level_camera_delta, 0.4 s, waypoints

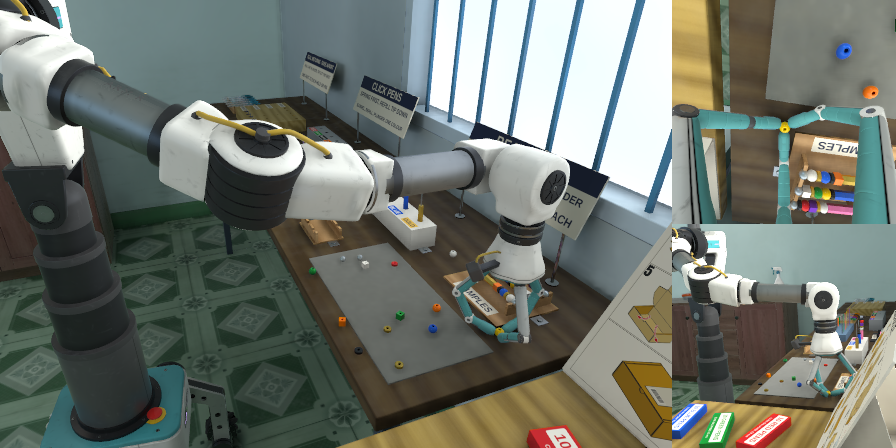R 261 529 588, 0 100 0, 0 0 100, 11, tips 0 -11 167, 11 6 168, -11 6 168. Base. Camera 506, 0 46 89, 100 0 0

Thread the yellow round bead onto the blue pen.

R488454539500484500489t500504498i495497497m506496497 B500501500
